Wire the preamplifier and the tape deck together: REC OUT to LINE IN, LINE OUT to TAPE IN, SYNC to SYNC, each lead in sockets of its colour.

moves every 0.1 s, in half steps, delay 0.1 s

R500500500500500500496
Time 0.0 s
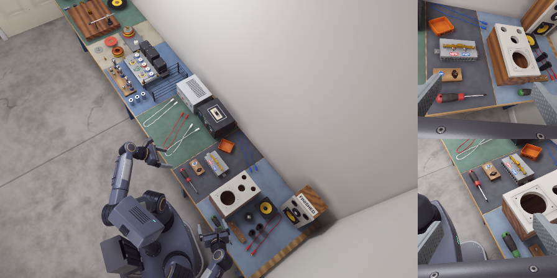C563 R519852313484565574598501521110e483809207 L464849396579561508532469410110e416806314

R506506499498496500500
R517514494498488498489
R530526490497478495500
R542538488495470493493
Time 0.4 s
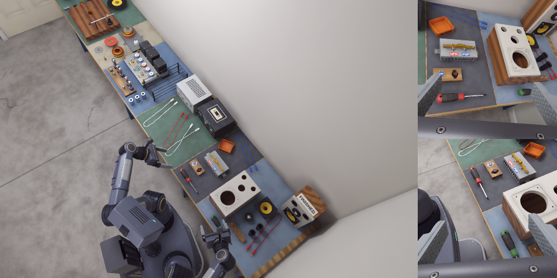C563 R523855312478566572596499530099e485807211 L464849396579561508532469410110e416806314

R548544487493464493500
R549544485493464493493
R551544483493464493500
R551544481493464493493
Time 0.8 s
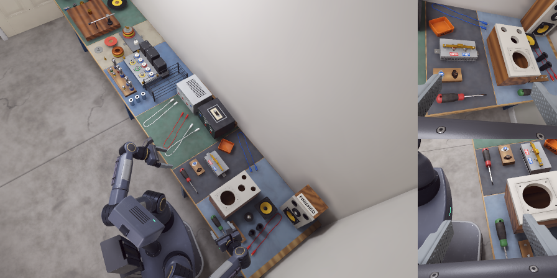C563 R535866308462572558582497557079e495800229 L464849396579561508532469410110e416806314

R551546481493464493500
R551546481493462493493
R551544483493462493500
R551544481493464493492
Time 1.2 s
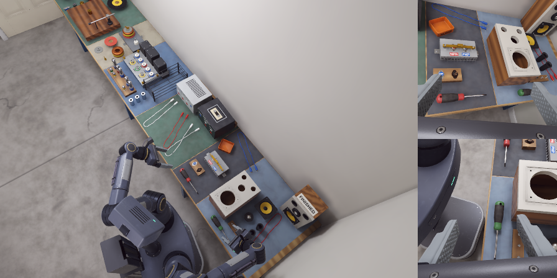C563 R545874305452576545565496576071e508799247 L464849396579561508532469410110e416806314

R551546481493464491500
R551544481493464491493
R553544482493464493500
R551546481493464493494
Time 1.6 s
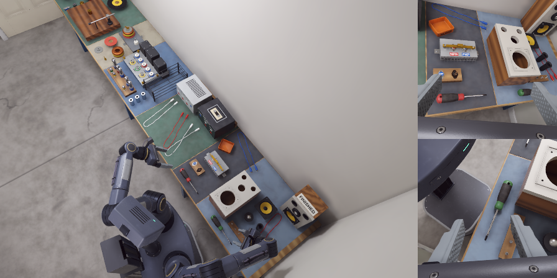C563 R558886300446581524539498592050e521805260 L464849397579561508532469410110e416806314

R549548481493464493500
R549548481495464493496
R549548481497464495500
R547550483498464500497
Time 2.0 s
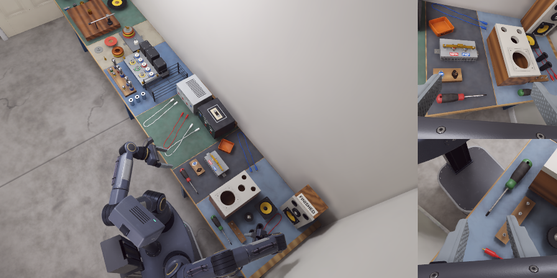C563 R568895297445583508515500599046e533814269 L464849397579561508532469410110e416806314

R545552482497462504500
R545554484499462504497
R541554486500464502500
R539556484500464502497
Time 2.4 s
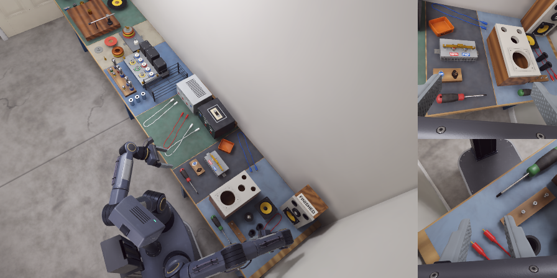C563 R579909293443582489483501599037e544827275 L464849397579561508532469410110e416806314

R537560485499462504500
R535562485499462504500
R528562488498464502500
R520564489498464502500
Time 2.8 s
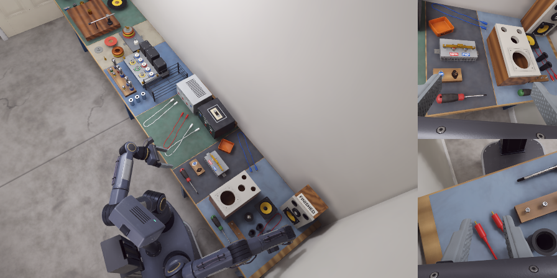C563 R587923290446580473456501590037e552841281 L464849397579561508532469410110e416806314

R511556494500468502500
R505542495500478502500
R501524496500486502500
hold
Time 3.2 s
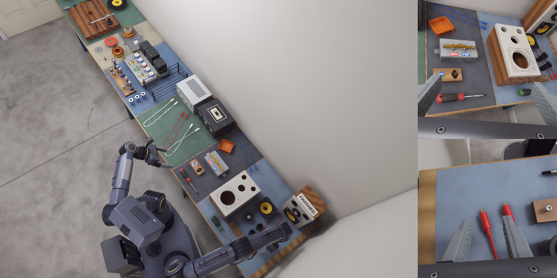C563 R588931290449578464442500582037e554848284 L464849397579561508532469410110e416806314

R498500500
hold
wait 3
R496498497
hold
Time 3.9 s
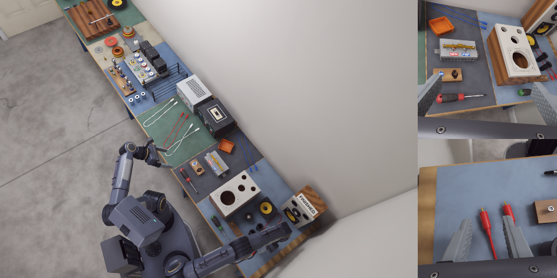C563 R588931289449579465443500582037e554847284 L464849397579561508532469410110e416806314

R498496500
hold
hold
R493520493500500498495
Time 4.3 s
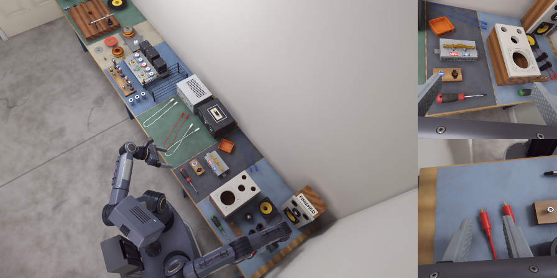C563 R588931290449579465443500582037e554847284 L464849397579561508532469410110e416806314

R490538488500502498491e501508506
R488542488
R489540492
R491532493
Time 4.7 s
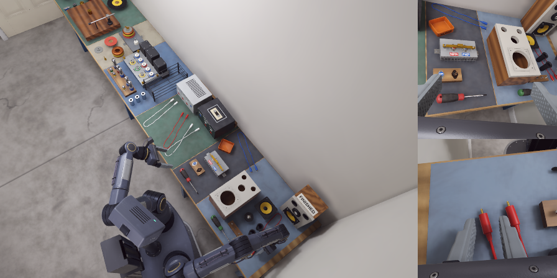C563 R586940288450579465443500582028e554850285 L464849397579561508532469410110e416806314

R493522495
R496512497
R498502498
hold
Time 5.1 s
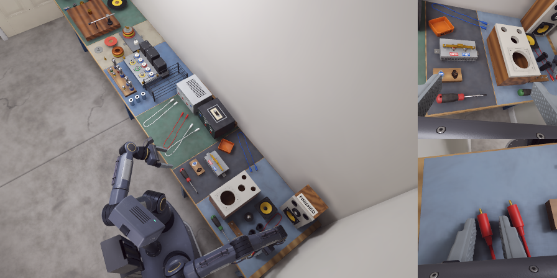C563 R585943287450579465443500582028e555851285 L464849397579561508532469410110e416806314

R498498498500500500472
hold
R498498500
hold
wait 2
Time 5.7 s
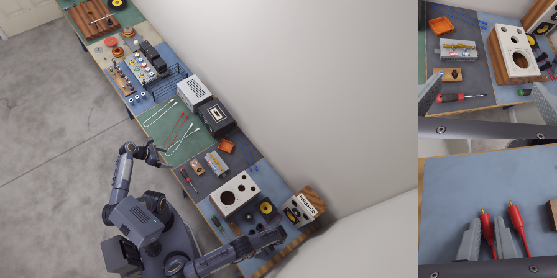C563 R585943287449579465443500582012e555851285 L464849397579561508532469410110e416806314

hold
hold
R498476498
R498452500500502498500
R497434504500506498500
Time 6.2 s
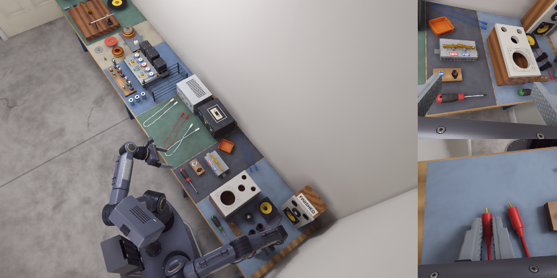C563 R585938287450579465444501583012e554847285 L464849397579561508532469410110e416806314

R497426506501512496500
R499438506499522492500
R499452508498530488500
R497460508498534488500
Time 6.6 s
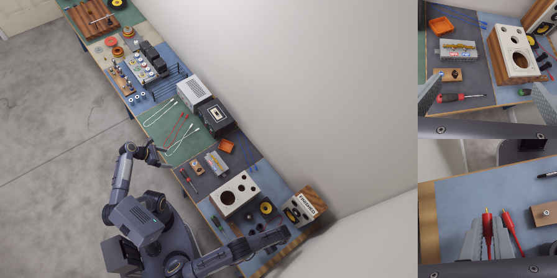C563 R585925288450582473457504590012e550838282 L464849397579561508532469410110e416806314

R497460508498534488500
R499460508498534486500
R500462510500534486500
R499462510500536486500
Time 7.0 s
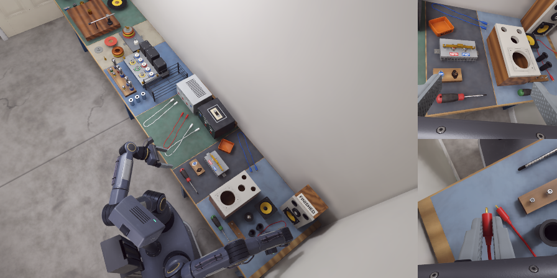C563 R585915291454587486486508599012e546830278 L464849397579561508532469410110e416806314

R499462508498534488500
R501460508498534488500
R501460508500534488500
R499460506498534486500
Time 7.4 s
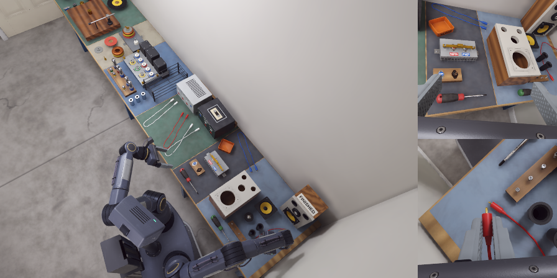C563 R585908293459591495510510599012e541823275 L464849397579561508532469410110e416806314

R499460506498534486500
R501460508498534486500
R501460506498534486500
R501460506498534486500
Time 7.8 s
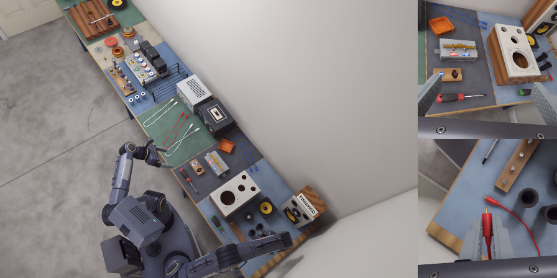C563 R586900294469595503537509593012e533815273 L464849397579561508532469410110e416806314

R501460504500534488500
R503460505500534488500
R503460505498534486500
R501458504498534486500e460476498
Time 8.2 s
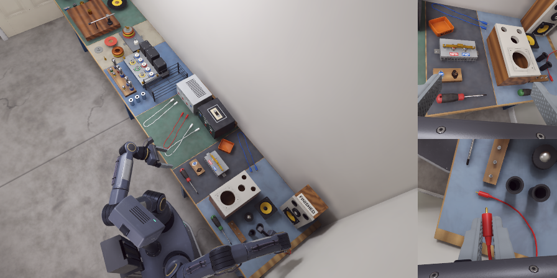C563 R587891296481598509560505580012e526809270 L464849397579561508532469410110e416806314

R501458504498532488500
R501456504501534490500
R501452504505536493500
R501448504509534497500
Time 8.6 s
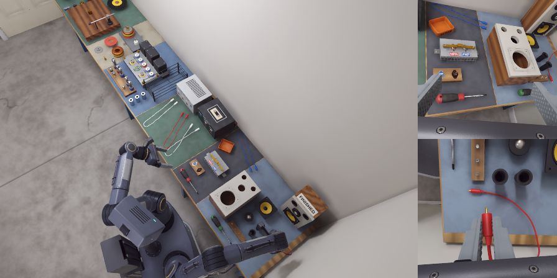C563 R587881297491599514579499561012e519805268 L464849397579561508532469410110e416806314

R501446506510534500500
R501444506512534502500
R501444506512534502500
R501446504512534502500
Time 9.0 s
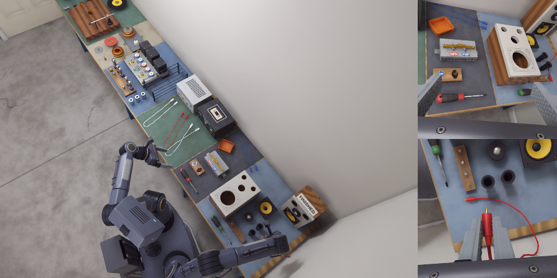C563 R588868298496597525594495535012e515803265 L464849397579561508532469410110e416806314

R501446504512534502500
R503444505512536500500
R503444505512536500500
R502444502512536502500
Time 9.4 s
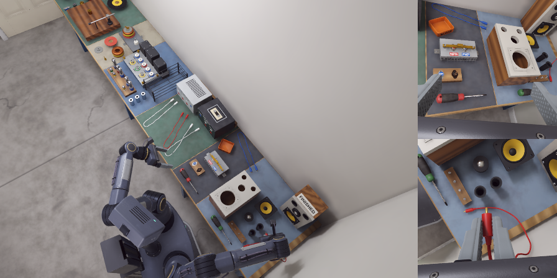C563 R589857299503594533599493511012e511801261 L464849397579561508532469410110e416806314

R504444503512534502500
R504444503510534500500
R504444503510534500500
R504444503512534500500
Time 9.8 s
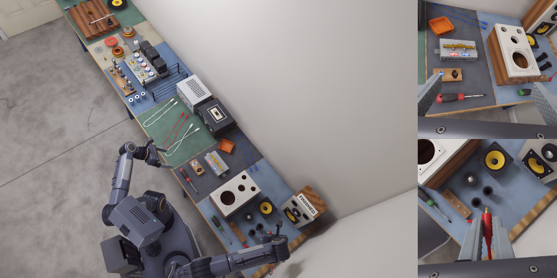C563 R590845300512591539599494484012e507799259 L464849397579561508532469410110e416806314

R504446501512534502500
R504444501512534502500
R504442501512536500500
R504438501515532496500e479494495
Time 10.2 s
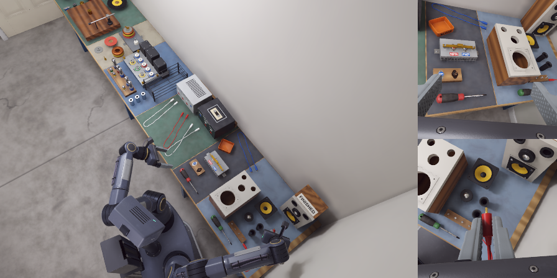C563 R591833300522588543591498458012e504798257 L464849396579561508532469410110e416806314

R504432501517528492500
R506420501520522487500
R508408501523516479500
R506402501524514475500
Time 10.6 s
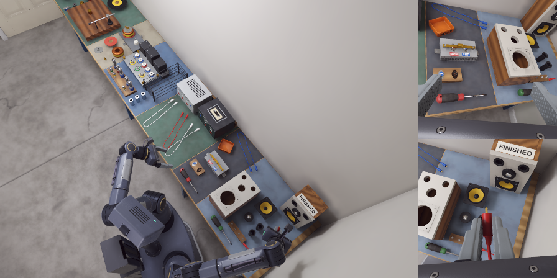C563 R593816301538578550582497443012e499797253 L464849397579561508532469410110e416806314

R506402501524514475500
R506404499524514475500
R506400499526514476500
R506402499526512476500
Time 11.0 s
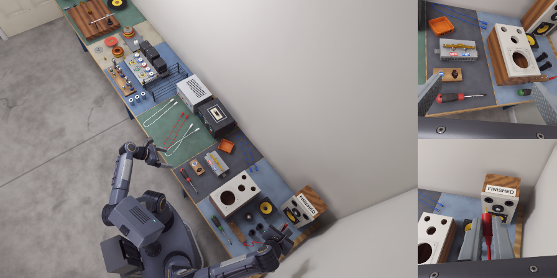C563 R594791301558556559573495432012e495796246 L464849396579561508532469410110e416806314

R506400499524512475500
R507402497524514475500
R507400497526514476500
R505400497526514476500
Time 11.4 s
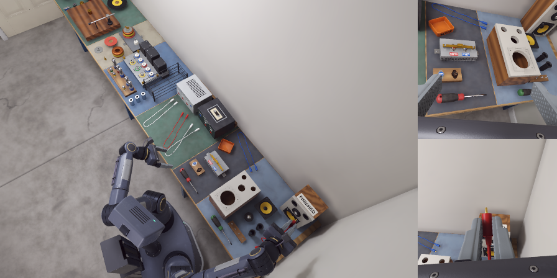C563 R595773300571536561566495425012e493796244 L464849396579561508532469410110e416806314

R505400497526514476500e492498515
R505404497524514475500
R502408498522514477500
R503424496519512483500
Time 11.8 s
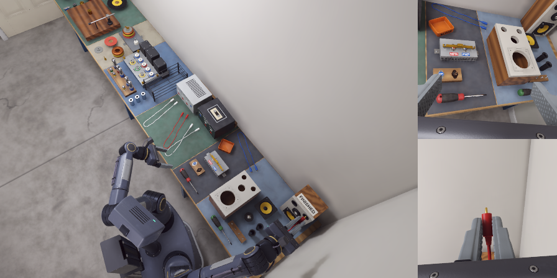C563 R596751300582511557557498418012e492796248 L464849396579561508532469410110e416806314

R501448496514508488500
R500472498507504493500
hold
hold
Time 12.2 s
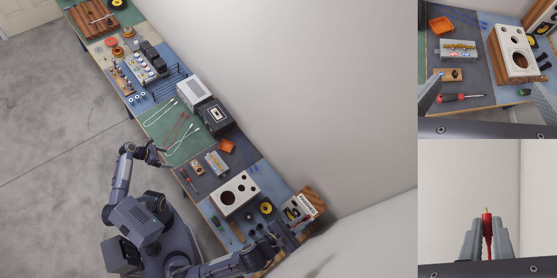C563 R597744299584503554554500416012e493796251 L464849396579561508532469410110e416806314

hold
hold
hold
R500500498
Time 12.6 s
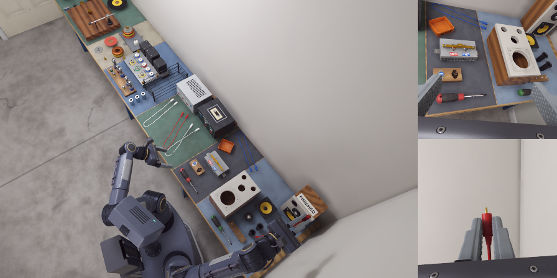C563 R597744299584503554554500416012e493796251 L464849396579561508532469410110e416806314

hold
R500500500
hold
R498500500
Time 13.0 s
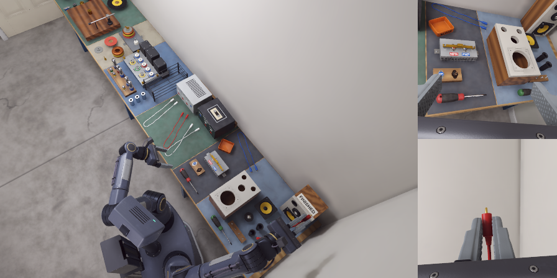C563 R597745299584503554554500416012e493796251 L464849396579561508532469410110e416806314

hold
hold
hold
hold
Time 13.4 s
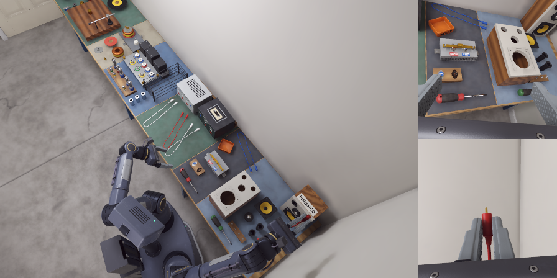C563 R597745299584503554554500416012e493796250 L464849396579561508532469410110e416806314

hold
hold
hold
hold
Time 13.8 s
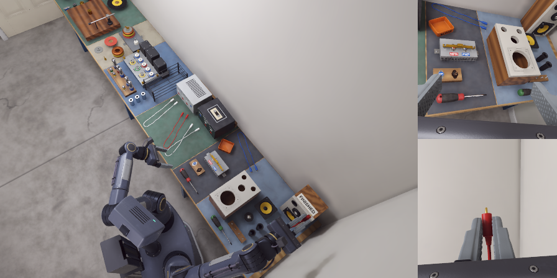C563 R597745299584503554554500416012e493796250 L464849396579561508532469410110e416806314

hold
hold
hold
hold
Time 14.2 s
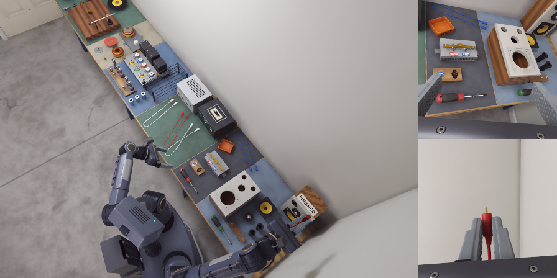C563 R597745299584503554554500416012e493796250 L464849396579561508532469410110e416806314

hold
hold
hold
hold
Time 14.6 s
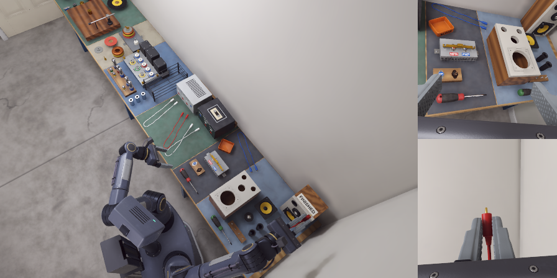C563 R597745299584503554554500416012e493796250 L464849396579561508532469410110e416806314

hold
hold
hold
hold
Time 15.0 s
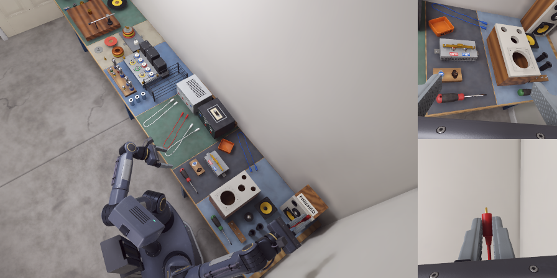C563 R597745299584503554554500416012e493796250 L464849396579561508532469410110e416806314

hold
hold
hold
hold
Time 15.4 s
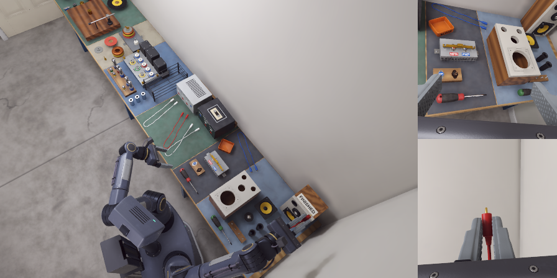C563 R597745299584503554554500416012e493796250 L464849396579561508532469410110e416806314

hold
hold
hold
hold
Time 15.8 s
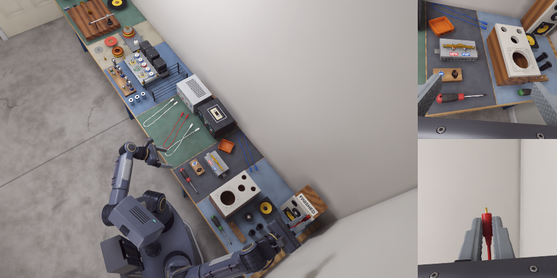C563 R597745299584503554554500416012e493796250 L464849396579561508532469410110e416806314

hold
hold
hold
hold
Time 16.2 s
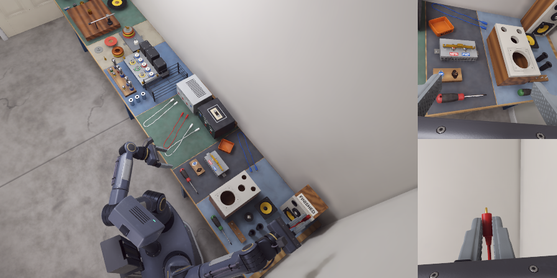C563 R597745299584503554554500416012e493796250 L464849396579561508532469410110e416806314

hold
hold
B500503501
B500509503
B500516505
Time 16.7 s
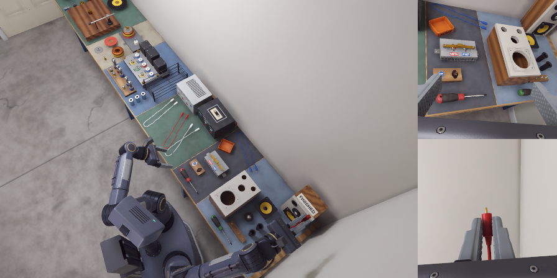C563 R597745300584503554554500416012e493796252 L464849397579561508532469410110e415806316

B500524508
B500531511
B500538513
B500544515
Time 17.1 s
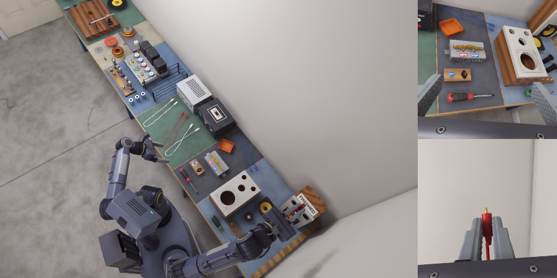C563 R592745314582503557557500418012e489796265 L456849408579561510535469411110e409806327

B500549517
B500554518
B499560520
B499563521
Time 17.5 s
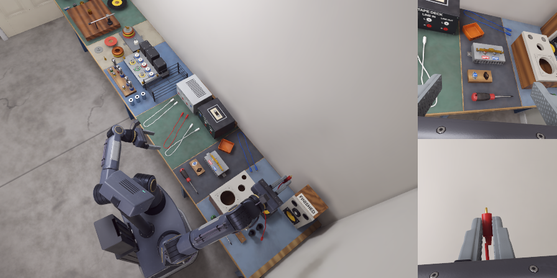C563 R582745342579503561561500421012e481796289 L441849429578561514539469413110e398806346

B499567523
B500567523
B500569523
B499571524
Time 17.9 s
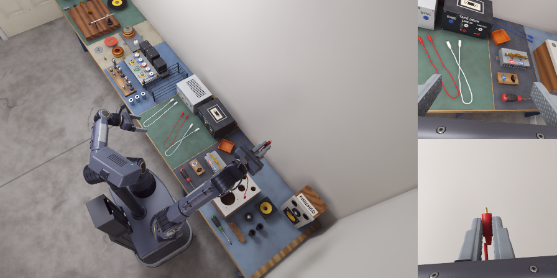C563 R564745383574503567567500426012e469796319 L417849458577561520546469417110e382806369

B499571524
B499572524
B499569523
B499566523
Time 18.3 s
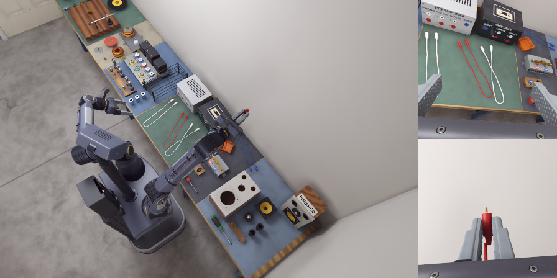C563 R543745420569504572572500431012e454796348 L391849484575561526552469420110e363806393

B500562522
B500558520
B500556519
B499551517
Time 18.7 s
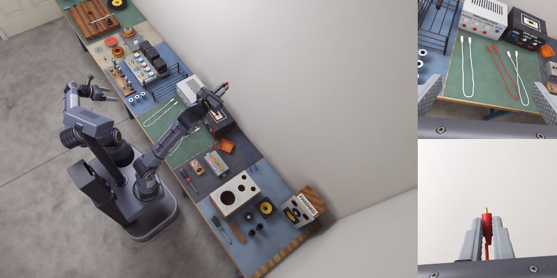C563 R525745450564503576576500436012e440796373 L369849504574561530557469424110e347806411

B499546515
B500539513
B500532511
B500525509
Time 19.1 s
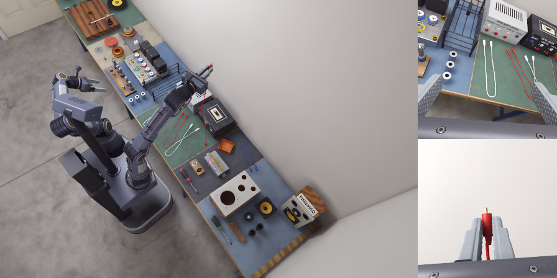C563 R511745468562503579579500438012e429796388 L354849516572561533560469426110e335806423

B500519506
B500511504
hold
hold
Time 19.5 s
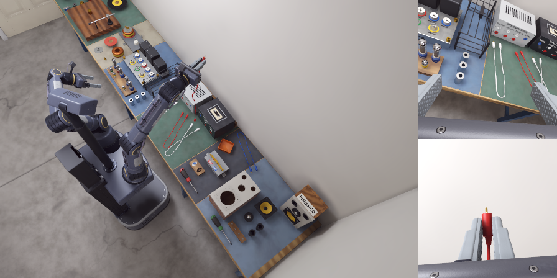C563 R506745475560503580580500440012e426796393 L348849521572561534561469427110e331806426

hold
hold
hold
hold
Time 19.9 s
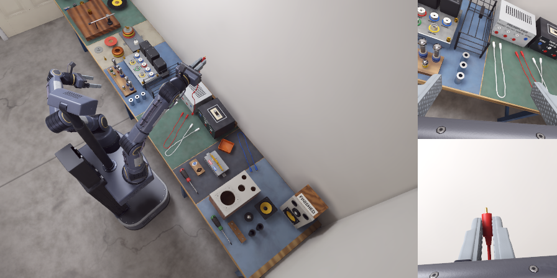C563 R506745474560503580580500440012e426796393 L348849520572561534561469427110e331806426

hold
hold
hold
hold
